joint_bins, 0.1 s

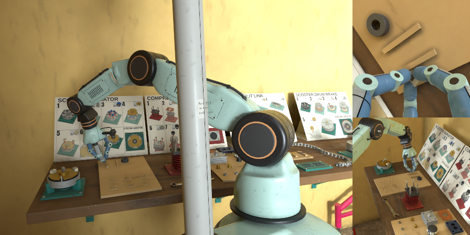R joints -31 54 56 -24 68 -66, 570 271 39, 11 -30 -95, -29 90 -31, 7, tips 0 -9 145, 11 5 146, -12 5 146. Torso joints 254. Base. Camera -444 421 411, 88 -42 -20, -43 -90 1

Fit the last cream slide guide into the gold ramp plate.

127 122 136 132 130 140 0 128 128 128 128 128 128 128 128 128 128 128 128 128
